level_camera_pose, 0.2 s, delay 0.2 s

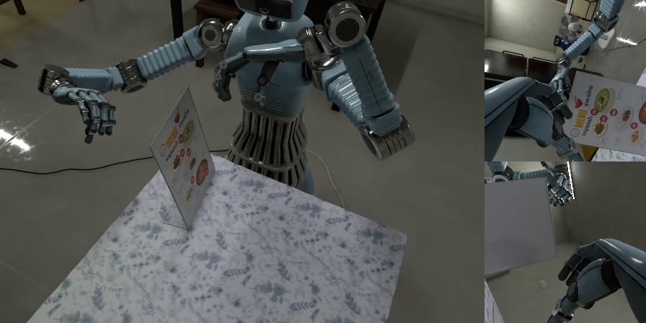R -314 657 651, 19 55 -81, 70 -66 -28, 64, tips 16 49 128, 25 129 128, 6 129 127, -11 130 123, -28 133 107. L 30 528 637, -20 82 -54, 92 -4 -40, 64, tips 16 -49 128, 25 -129 128, 7 -130 127, -11 -130 123, -27 -133 107. Camera 875, 4 75 66, 100 -5 0
R421664413519555419570434472064t500500500i500500500m500500500r500500500l500500500 L507632409480582446592496460064t500500500i500500500m500500500r500500500l500500500

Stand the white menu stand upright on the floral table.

done
